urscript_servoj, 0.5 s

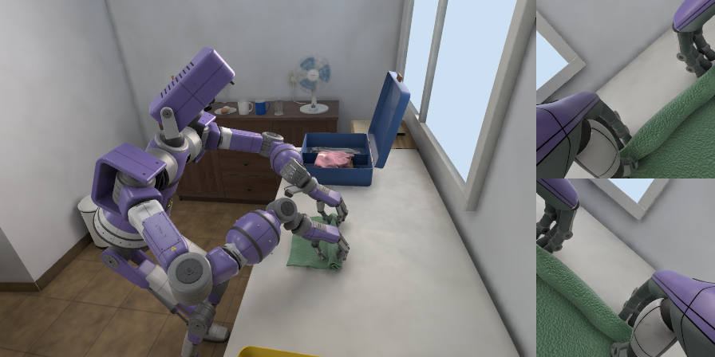R joints 93 40 -68 107 30 -70 55, 608 -98 26, 20 0 -98, 96 18 19, 29, tips 15 25 124, 21 69 126, 4 69 125, -13 70 122. L joints 98 36 -75 106 28 -72 62, 606 67 25, 20 0 -98, -97 15 -20, 15, tips 16 -34 123, 21 -63 125, 4 -64 125, -12 -60 122. Torso joints 339. Base. Camera 631 -801 690, -24 84 -49, 97 23 -7
servoj([1.6249, 0.6908, -1.1889, 1.8678, 0.5194, -1.2164, 0.9556]) # right
rq_move(177) # right
set_thumb([0.015, 0.025, 0.124]) # right
set_index([0.021, 0.069, 0.126]) # right
set_middle([0.004, 0.069, 0.125]) # right
set_ring([-0.013, 0.070, 0.122]) # right
servoj([1.7072, 0.6229, -1.3056, 1.8542, 0.4898, -1.2552, 1.0896]) # left
rq_move(216) # left
set_thumb([0.016, -0.034, 0.123]) # left
set_index([0.021, -0.063, 0.125]) # left
set_middle([0.004, -0.064, 0.125]) # left
set_ring([-0.012, -0.060, 0.122]) # left
set_torso([0.339])
set_base([0.000, 0.000, 0.0000])

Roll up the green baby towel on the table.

servoj([1.6139, 0.7058, -1.1830, 1.8981, 0.5173, -1.2129, 0.9647]) # right
rq_move(151) # right
set_thumb([0.015, 0.020, 0.124]) # right
set_index([0.021, 0.074, 0.125]) # right
set_middle([0.004, 0.074, 0.125]) # right
set_ring([-0.013, 0.075, 0.122]) # right
servoj([1.7040, 0.6303, -1.3062, 1.8851, 0.4870, -1.2809, 1.0970]) # left
rq_move(162) # left
set_thumb([0.015, -0.021, 0.124]) # left
set_index([0.021, -0.073, 0.126]) # left
set_middle([0.004, -0.073, 0.125]) # left
set_ring([-0.013, -0.072, 0.122]) # left
